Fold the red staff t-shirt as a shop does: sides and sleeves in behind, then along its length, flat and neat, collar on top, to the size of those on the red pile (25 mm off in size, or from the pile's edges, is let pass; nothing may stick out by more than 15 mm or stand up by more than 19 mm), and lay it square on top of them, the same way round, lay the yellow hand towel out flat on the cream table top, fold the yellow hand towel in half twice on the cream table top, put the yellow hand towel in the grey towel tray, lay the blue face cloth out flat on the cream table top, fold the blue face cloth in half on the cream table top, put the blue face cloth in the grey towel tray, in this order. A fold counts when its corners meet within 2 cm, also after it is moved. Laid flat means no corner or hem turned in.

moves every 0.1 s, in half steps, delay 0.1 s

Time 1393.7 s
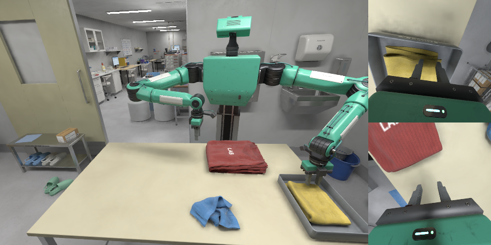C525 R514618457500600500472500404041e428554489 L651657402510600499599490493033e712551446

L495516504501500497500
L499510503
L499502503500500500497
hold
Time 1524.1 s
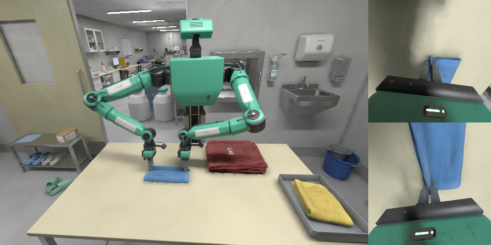C525 R443664444499597475493475403007e367565481 L497664441498597474493474404007e584583437

L502504500
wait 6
R500502500 L502504500502498500500
R500500498 L502500498
R500492496500498502500 L502494498502498500500
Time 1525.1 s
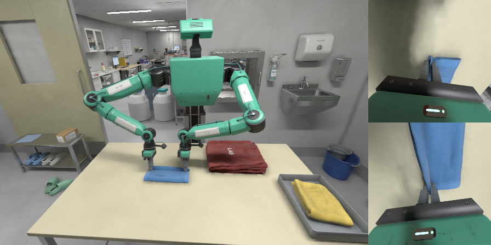C525 R443664443499597475493474404007e367565481 L497664441499597474493474404007e584583437

R500484496502496502500 L502486496504496500500
R500476494504496500500 L502476494504496500500
R500470492504498500500 L502470492504498500500
R500466488504500500500 L500466490506500500500
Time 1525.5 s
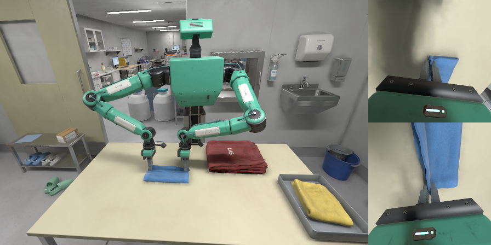C525 R443661442499597476495476403007e367563481 L497661439499597476495476403007e585582437

R501462484506500500500 L501460486508500500500
R499458478510500500500 L501458478510500500500
R499456472510498500500 L501456472510498500500
R499456466510498500500 L501456468510498498500
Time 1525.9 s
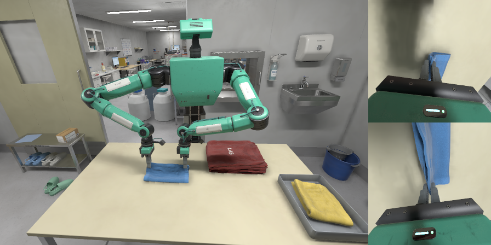C525 R442652437499598482495482402007e366558480 L496652435499599483495483402007e587576434

R497456462512498500500 L499456464510498498500
R498458458510498500500 L497458462510498500500e498470490
R498460456510498500500 L499458462510498500500
R498460456508498500500 L499460462510498500500
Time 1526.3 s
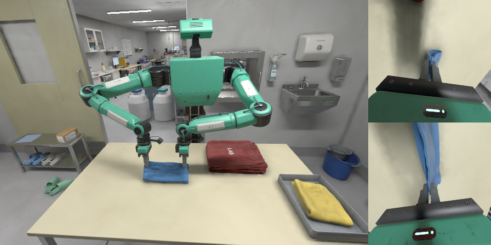C525 R442643430500599489496489401007e367555477 L496643428499600490497490401007e587572432

R498462456506496502500 L499462462508496500500
R498464454506494502500 L499464464504492500500
R498466452506490500500e515486471 L499466468504490498500
R498470450504488500500e517486469 L499468472504488500500
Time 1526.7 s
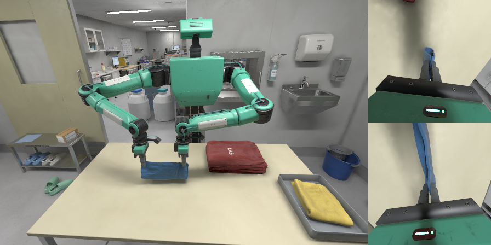C525 R441635419500600495499495400007e369552472 L495635419500600496500496400007e587567431

R500470448502486502500e519488467 L499470474502486500500
R502472448502484502500 L501472476502486500500
R500472446502484500500 L499472478502484500500
R500476444502482500500 L497476480502482500500
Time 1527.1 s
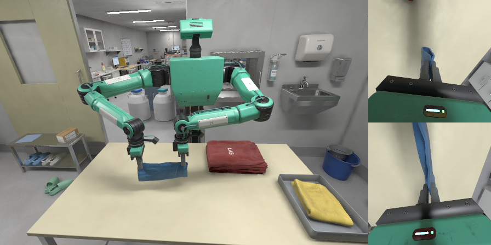C525 R441629407500600498510498401007e373549466 L494629412500600499510499401007e586564430

R502476444502482502500 L497476480502482500500
R504478444500482502500 L497478480502482500500
R506480444500480500500 L497480478500480500500
R504482444500480500500 L497482478500480500500
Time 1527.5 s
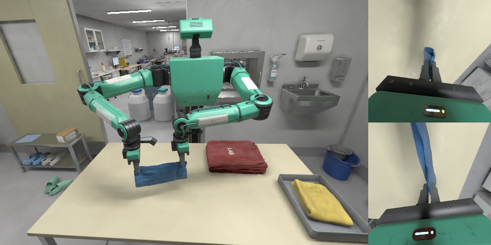C525 R441624395500600499523499403007e377548459 L493624407500600501523500403007e583562429

R504482444500482502500 L495484478500482500500
R506484442498480502500 L495484476500480500500
R508486442498480500500 L495484476500480500500
R510486444500480500500 L495486478498480502500e486488497
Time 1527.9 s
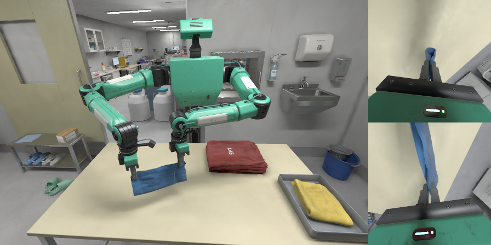C525 R442621381500600500537500407007e384547452 L492621402500600501538501407006e581561429

R510486442500480502500 L493486478498480502500
R512486442498478502500 L493486478500480500500
R514488443498478500500 L493488478500480500500
R514488445498478500500 L493490478500478500500
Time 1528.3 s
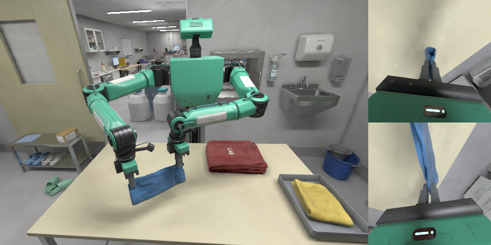C525 R444618368500600500551500414007e392547444 L490618396500600500552501414006e577559428

R514490449500480500500 L493492478500478500500
R514492454500482502500 L493492482500482500500
R514492458498482502500 L495492484498484500500
R513494466498484500500 L495494486498486500500
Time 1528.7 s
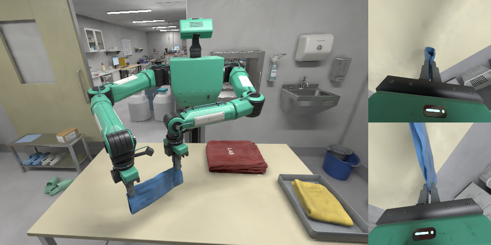C525 R446617356500600500564500423007e402547437 L488617391500600501564501423006e573558429

R511494472498488500500 L494496490500488500500
R509496478498490500500 L496496494500490500500
R507496484498492500500 L498498494500492500500
R506498490500494500500 L500498496500494500500
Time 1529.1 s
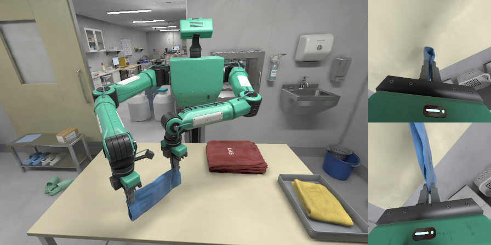C525 R448616349500600499571499430007e409548434 L486616388500600500571500430006e570557429

R504498496
R504498500
hold
hold
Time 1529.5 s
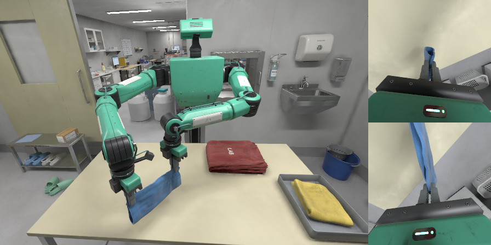C525 R449616347501600500573499432007e411548432 L486616387500600501573500432006e569557429

L502498502
hold
hold
hold
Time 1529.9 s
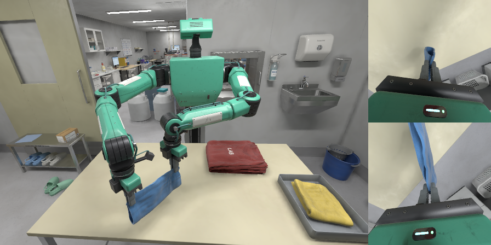C525 R449616347500600500573499431007e411548432 L486616387500600501573500432006e569557429

hold
hold
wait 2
B500501501
B502506508
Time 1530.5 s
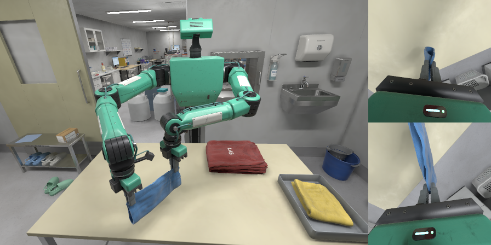C525 R449616347500600500573499431007e411548432 L486616387500600501573500432006e569557429

B505514520
R508496500500498502500 L508498500500498502500 B507522532
L512498499 B510530544
B512537554
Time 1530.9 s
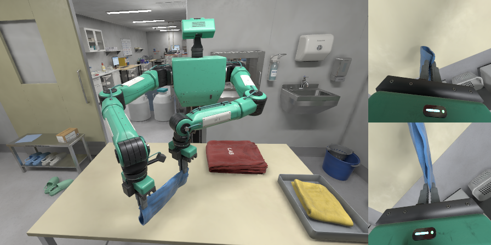C525 R465616342501600500577499436007e424548425 L499616384500600500577500436006e581558430

B513543562
B513548568
B514550572
B514551574
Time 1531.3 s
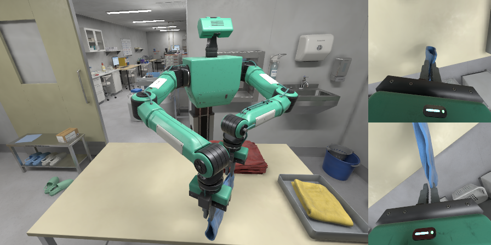C525 R522616332500600500588500452007e466548405 L549616379500600500588501452006e620558440

B515552576
B514550572
B514547569
B512542561
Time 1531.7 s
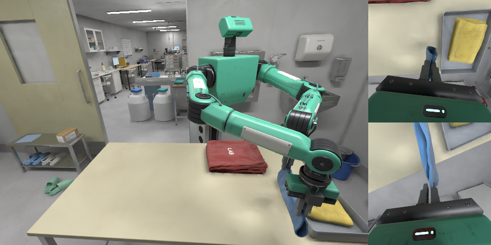C525 R593616334500600500596500473007e521548393 L608616386499600500596501473006e663557462

B511537554
B509529543
B507521531
B504513520
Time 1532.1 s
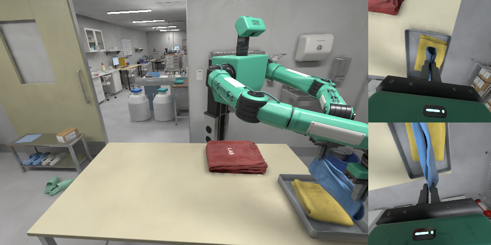C525 R647616347500600500599500490007e567548392 L652616401499600500600501490006e694558486

hold
R494498500
hold
hold
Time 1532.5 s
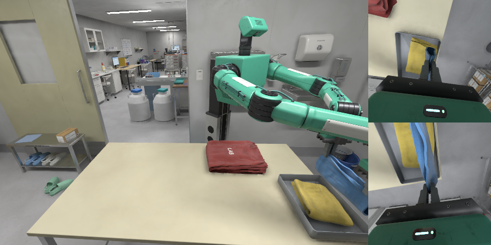C525 R652616349500600500600500492007e570548392 L657616403499600500600501493006e696558488

hold
hold
hold
hold
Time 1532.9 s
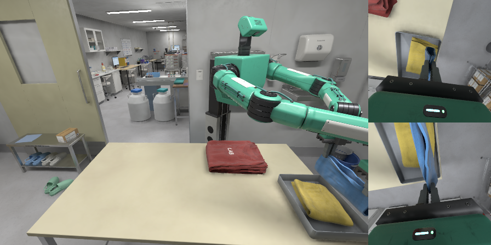C525 R653616349500600500600500492007e570548392 L657616403499600500600501493006e696558488

hold
hold
hold
hold
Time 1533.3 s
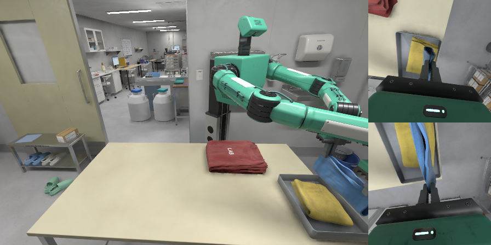C525 R652616349500600500600500492007e570548392 L656616403499600500600501493006e696558488

hold
hold
hold
hold
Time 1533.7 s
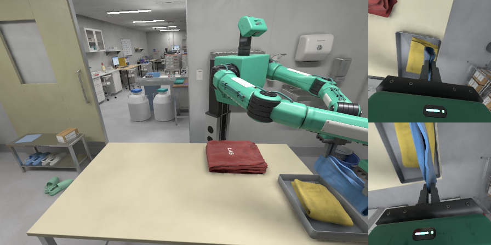C525 R652616349500600500600500492007e570548392 L657616403499600500600501493006e696558488

hold
hold
hold
R502498504 L502500504
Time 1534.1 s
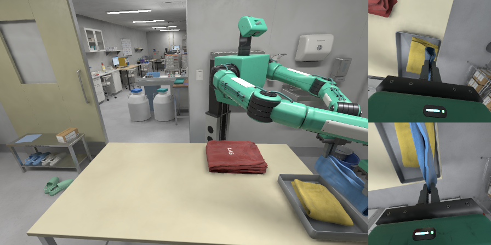C525 R652616349500600500600500492007e570548392 L657616403499600500600501493006e696558488

R503500505 L503502505
R506504508 L506504508
R508506509 L509506508498502499500
R508506509500502500500 L509508508
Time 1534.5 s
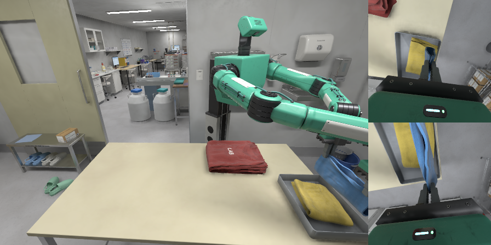C525 R653617350500600500600500492007e571548393 L657617403499600500600501493006e696558488

R508508509 L511510509
R511512509 L512512508
R511516509 L513516509
R509518511 L512518510
